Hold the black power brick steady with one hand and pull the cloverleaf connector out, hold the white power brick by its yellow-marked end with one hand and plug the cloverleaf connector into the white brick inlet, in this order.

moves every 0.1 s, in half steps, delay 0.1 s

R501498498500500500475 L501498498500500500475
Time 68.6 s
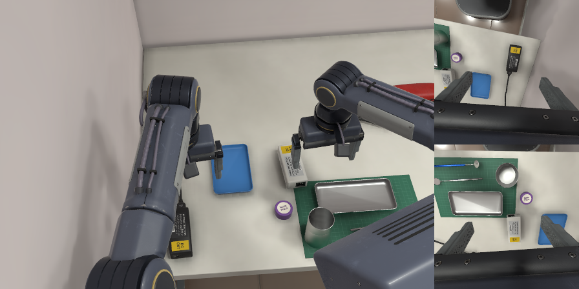C554 R547738412500600500401500484110e602664359 L477715388500600500401500484110e467661310

R491504495502500501500 L498510504
R474512489504500500500 L495526511496500500500
R453520483506502501500 L492546521494502499500
R435528478510502503500 L487562529492502498500
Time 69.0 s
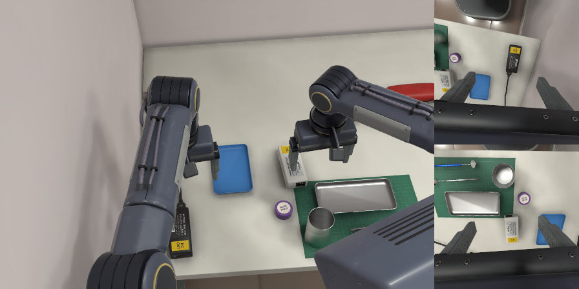C554 R540741410500600503401500485085e600664359 L476722391501600497401500485085e468661314

R423536475513502502500 L483578534490502497500
R412540471514500503500 L482590540487502498500
R407542471514502503500 L481592542489502499500
R404544469514502503500 L480594544489502499500
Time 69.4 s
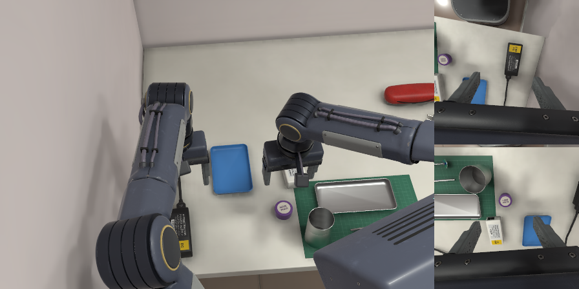C554 R521750405499599513401501486085e589665362 L471742400502599488401500486085e468663329

R405542470514502503500 L480592544487502498500
R407540471516502504500 L481590542487504498475
R408542469516502504500 L482586540489504499500
R408542469514500503500 L485576535491502500500
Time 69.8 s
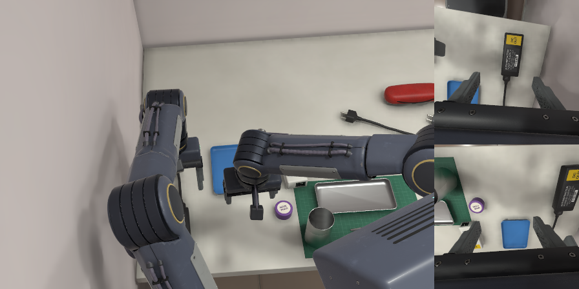C554 R500759399497597524401500487085e572669362 L467761409503598478401500488085e468671348

R408542469514500503500 L486568531493502501500
R410540470514502503500 L489556526494502499500
R412538471514502503500 L492546521494502499500
R422534476512502504500 L495534515
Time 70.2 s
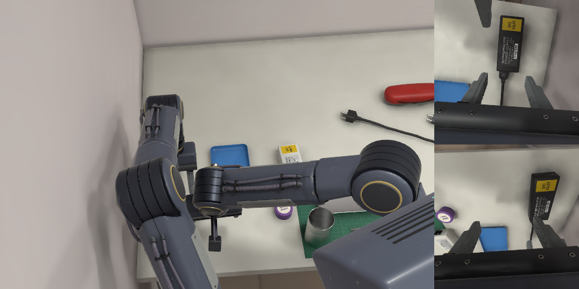C554 R483767394497595532401501489085e553675358 L465772414503596473401500489060e467680359

R433530477512500504500 L499522511497500501500
R443526480510500503500 L500508504
R454520484508500502500
R466514487506500501500e470526494
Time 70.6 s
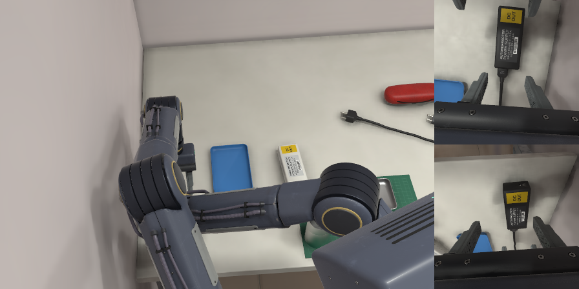C554 R469773390496592539401500489085e541682353 L464775416503596472401500489060e467682362

R478508491
R491504495502500501500
hold
hold
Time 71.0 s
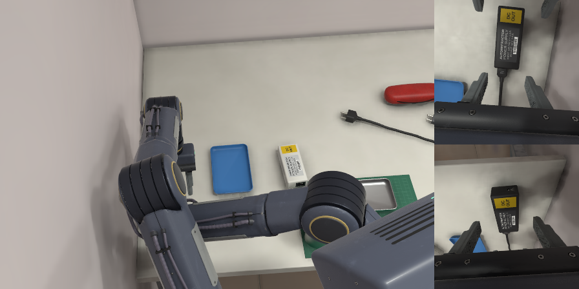C554 R467774389496591540401500489085e538685353 L464775416503596472401500489060e467682362

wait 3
R504496497 L504496497
hold
R504496497
hold
hold
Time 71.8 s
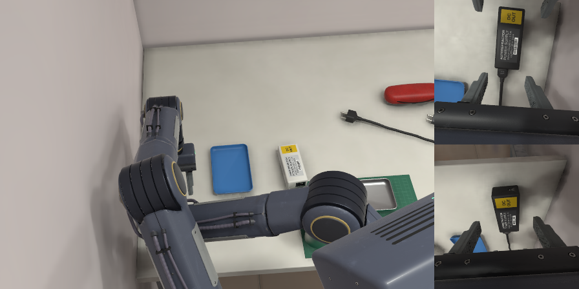C554 R467774389496591540401500489085e539684353 L464774416503596472401500489060e467682362

R503520499500500500483 L510520498502500501479
R501544498 L513542500
R500562500499502502500 L512558499
R500560500 L506560501
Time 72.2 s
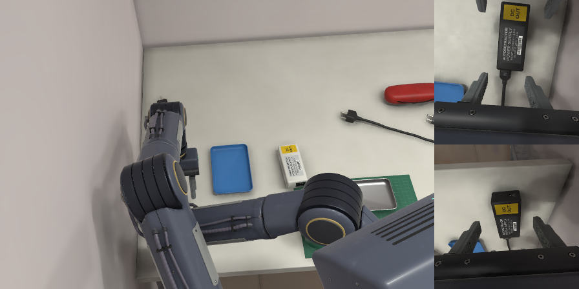C554 R467783389496592540400500490068e536687353 L466784416503596473401500489044e468685365

R501550498 L503552499
R502538496 L501540498
R502522496 L501522498
L503506499
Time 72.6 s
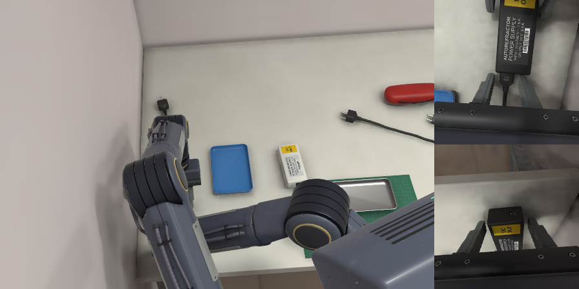C554 R467790389496592540400500490068e532691353 L466791416503596473401500489039e467689368

hold
R503498499500500500460 L503496499501500498461
R501498498500500500460
R501498498500500500460 L501498498500500500500
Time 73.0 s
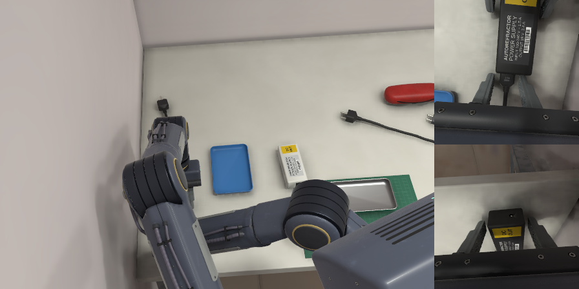C554 R467790389496592540400500490068e532691353 L466791416503596473401501489036e467689368

hold
R503498499502500501460
R503498499502500501490
R503498499500500500490
R503498499500500500490
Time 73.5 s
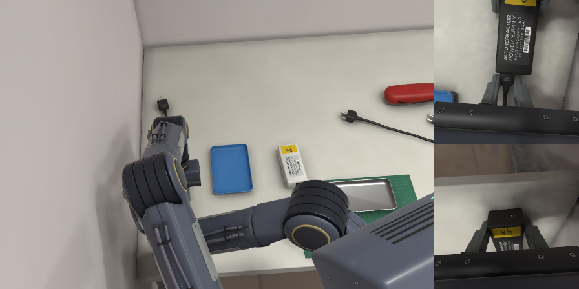C554 R467790389496591540401500490052e532691353 L466791416503596473401500489021e467689368

hold
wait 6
Le485506499
Le475510496
L502498501e475510496
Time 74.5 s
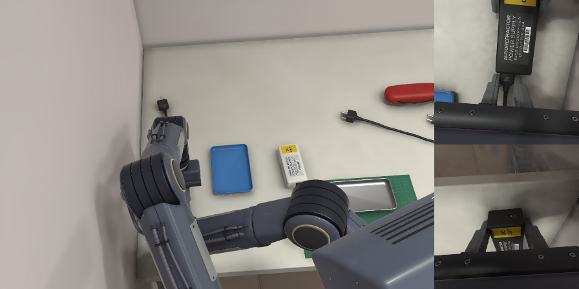C554 R467790389496591540401500490052e532691353 L466791416503596473401500490021e464689367

R502498496 L502498505502500501500e487508500
R503498495 L500496513504500500500
R503498490 L499496520506500501500
L499496529508500502500
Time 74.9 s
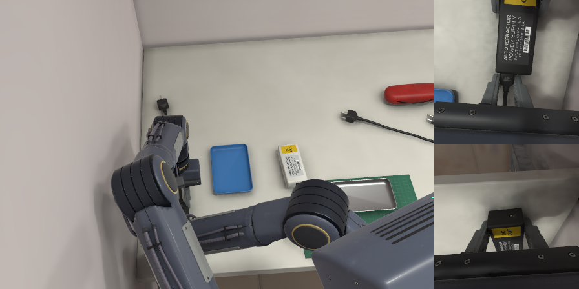C554 R467790390495591541401500489052e532691353 L466791417503596473401500489021e463690368

R502498483 L498496535506500501500
R501498480 L497496537504500502500
R501498485 L497498528502500501500
R503498504 L501502512497502501500
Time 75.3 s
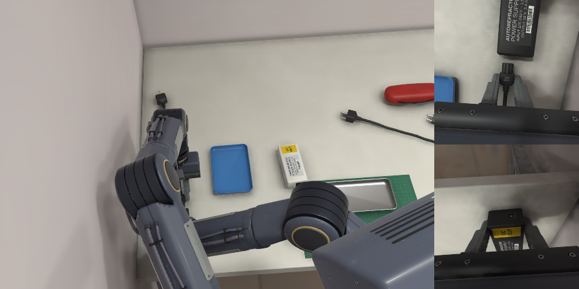C554 R467790388496591541401500490052e532691352 L466791423503597474401500489021e464694370

hold
L502498501498500499500
R501500498
hold
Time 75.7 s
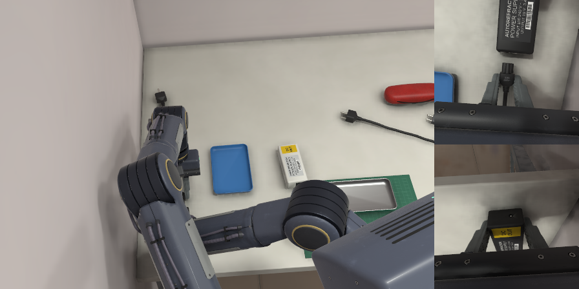C554 R467790389496591541400500490052e532691353 L465791424503596473401500490021e464695372

R501500498500500500518
hold
hold
hold
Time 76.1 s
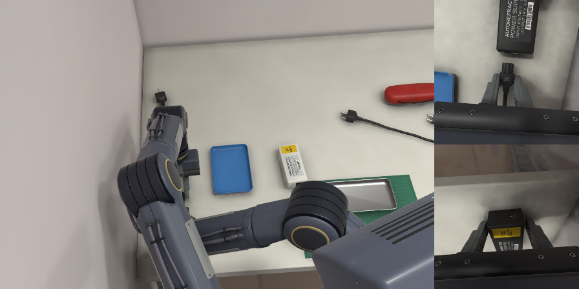C554 R467791389496591541400500490070e532691353 L465791424503596473401500490021e464695372

hold
Le489506499
Le481510497
Le478512495
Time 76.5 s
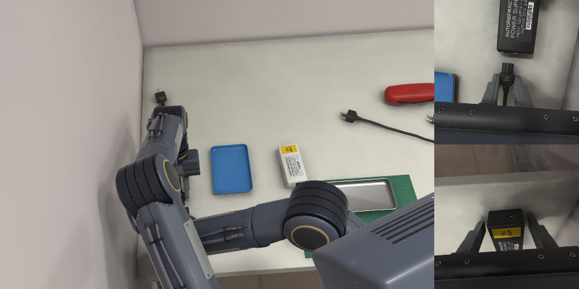C554 R467791389496591541400500490070e532691353 L465791424503596473401500490021e462696371

R504484497 L503486499
R504464496 L503468499
R506444496499492502500 L503452499
R511436501497482501515 L504450497
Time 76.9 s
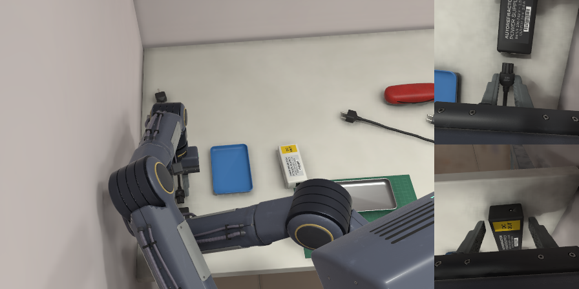C554 R467784389495591540401500488070e535688353 L465786424503596473401500489021e461694369

R522440514498466499500 L503456499
R536450523496448498500 L503466499
R546466532496436498500 L503478499
R553480538496432498500e592478576 L504488500500498500500
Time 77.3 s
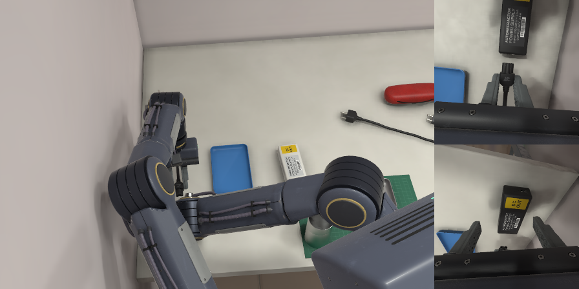C554 R474774394482592534411500455085e550679360 L466778424503596473401500490021e461691367

R553494536496434498500e588496578 L508494502500496500500
R556496540496432498500 L510496503500494500500
R557500538497432496500 L514498503500490500500
R556500540497434496500 L516498504502488501500
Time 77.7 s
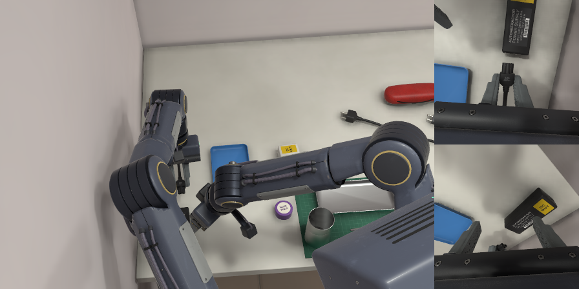C554 R485773402470593520442500418085e569679376 L467778424505596473401500485021e462691368

R555500541497432496500 L520500505502488501500
R553500542499432497500 L523498507500486500500
R553502545500432496500 L523498507500484500500
R552502549500432496500 L525498508500482500500
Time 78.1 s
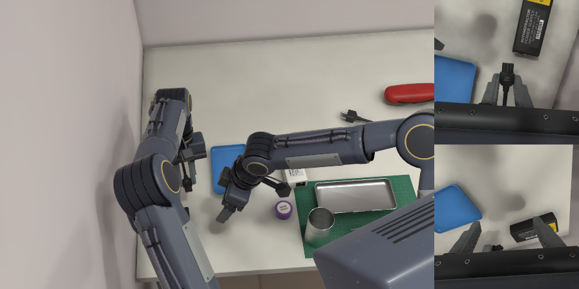C554 R497773411467594504488500401085e586688389 L472778426507596474403500475021e464691369

R550502548500432496500 L527498509500482500500
R551502550502432496500 L529498510500482500500
R550504552502432496500 L527498509500482500500
R548504551502432496500 L527500509500480500500
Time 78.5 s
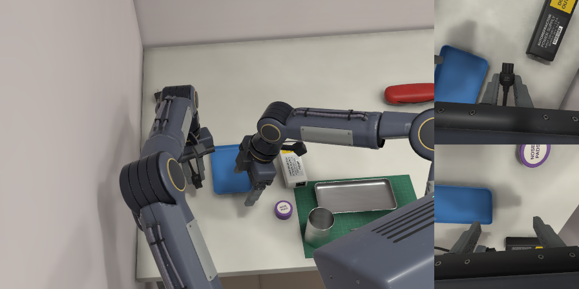C554 R507774422472595489536500407085e593699397 L477778428510596475407500462021e466692370

R547504553502432496500e499554529 L529500510500480500500
R549502554504432496500e493550523 L529498510502480501500
R549502554504434497500 L527498509502482501500
R549502554505434498500 L525498508500482500500
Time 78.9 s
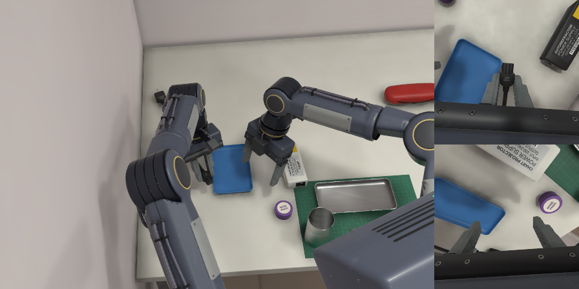C554 R517775433482596479576500435085e592709402 L483778431514596477414500449021e468692371

R551504555505432498500 L525498508500484500500
R547504553505434498500 L523498507501484498500
R546502550505438498500 L521498506501486498500
R542502546505444498500 L520498505500486500500
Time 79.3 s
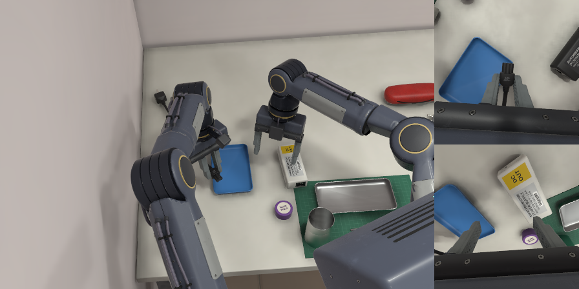C554 R527776445494597476597500476085e587715404 L488778433517596478420500440021e470692372

R536502540504450500500 L518498505500488500500
R529502535503458499500 L513498505502492501500
R522500527503468499500 L508500502502494501500
R519500521503474499500 L506498501500496500500
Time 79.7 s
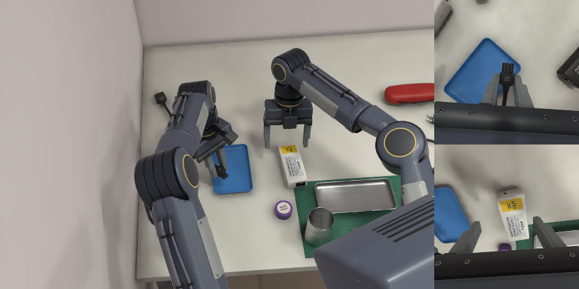C554 R534776453502597477600500508085e582718404 L490778434518596480425500434021e471692373

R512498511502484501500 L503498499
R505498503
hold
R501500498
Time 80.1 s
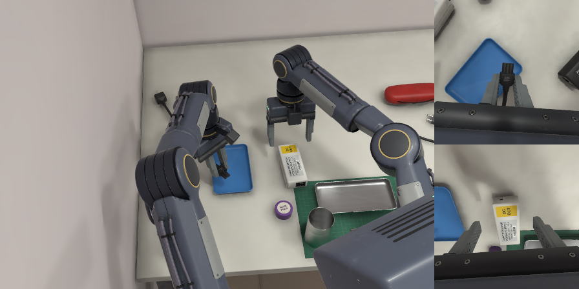C554 R535776455503597478599500515085e581719404 L491778434518596480425500434021e471693373

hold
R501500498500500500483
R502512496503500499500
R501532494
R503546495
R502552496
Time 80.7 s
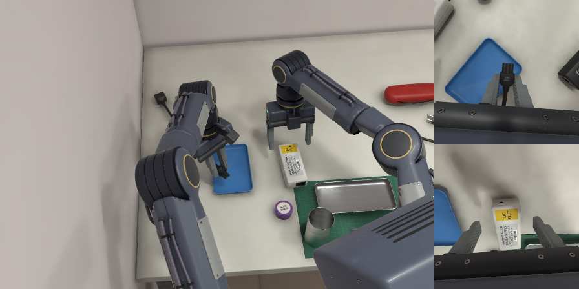C554 R535782454503598479599500515075e582721405 L491778434518596480425500434021e471693373

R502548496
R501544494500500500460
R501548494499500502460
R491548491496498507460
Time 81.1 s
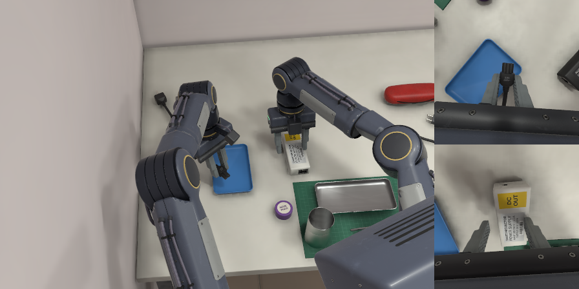C554 R537785455506598482599497514042e582721405 L491778434518596480425500434021e471693373

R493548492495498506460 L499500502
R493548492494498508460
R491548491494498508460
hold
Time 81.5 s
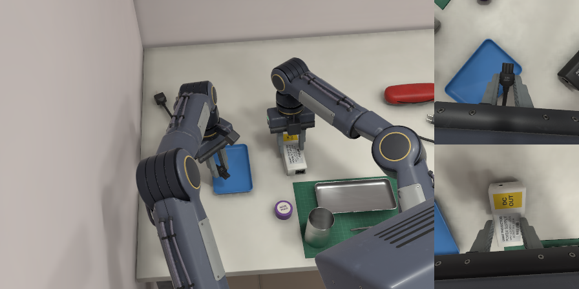C554 R537785455507598481599496514042e582722405 L491778434518596480425500434021e471693374

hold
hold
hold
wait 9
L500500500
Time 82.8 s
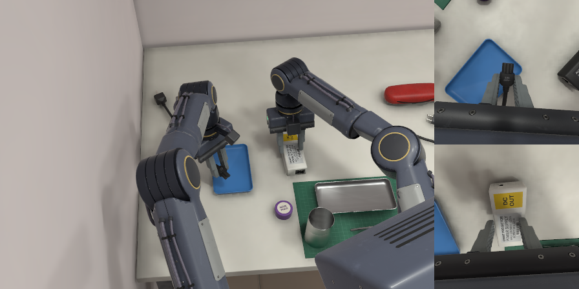C554 R536785454507598481599496513040e581722405 L491778434518596480425500434021e471693373

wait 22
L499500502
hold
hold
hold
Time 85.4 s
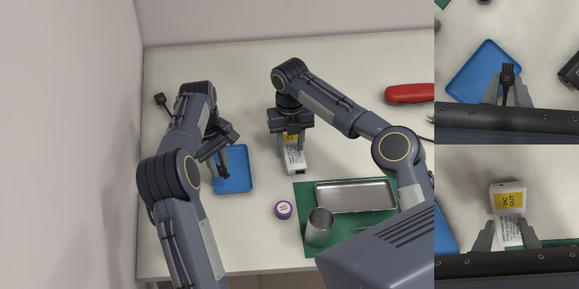C554 R536785454507598481599496513040e582722405 L491778434518596480425500434021e471693373

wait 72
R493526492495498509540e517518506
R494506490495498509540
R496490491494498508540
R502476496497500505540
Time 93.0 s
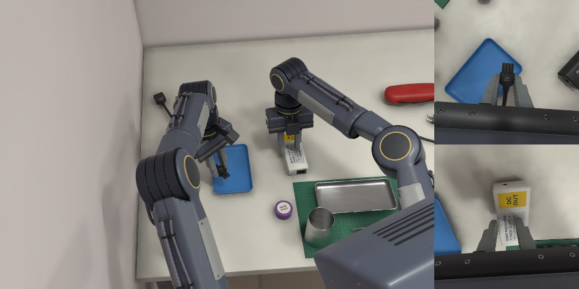C554 R535784454505598480599498514012e582722405 L490778434518596480425500434021e471693373

R504468511502500505540
R504474522507502504540 L500498496
R504492531508502502540 L499500497
R505498538508504502540
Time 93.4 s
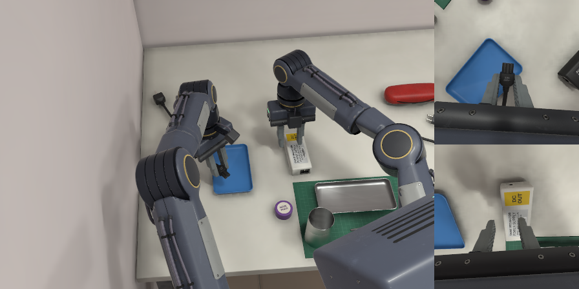C554 R536779457503598482599500513044e581721405 L491778434518596480425500434021e471693373

R504502531506502501540
R503502520506502501540
R503500508504502500527
R504498502
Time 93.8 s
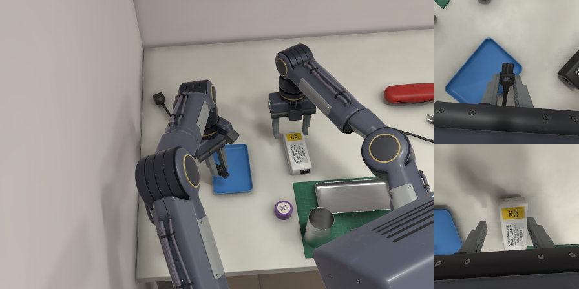C554 R537780464502599487599500511085e577723405 L491778434518596480425500434021e471693373

hold
hold
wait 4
R500502496
hold
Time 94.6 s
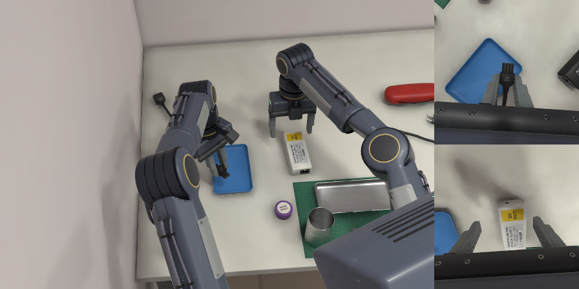C554 R537780464502599487599500511085e577723405 L491778434518596480425500434021e471693373

hold
hold
R510510498500498500491
R521522499497498501500
R519536498
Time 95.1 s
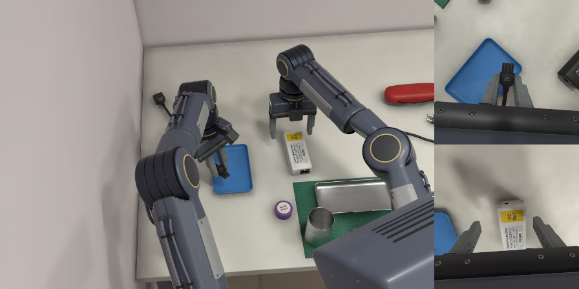C554 R539783464502599486599500512078e579724405 L491778434518596480425500434021e471693373

R510542498497500501500
R502540496
R501532498
R502516496500500500500
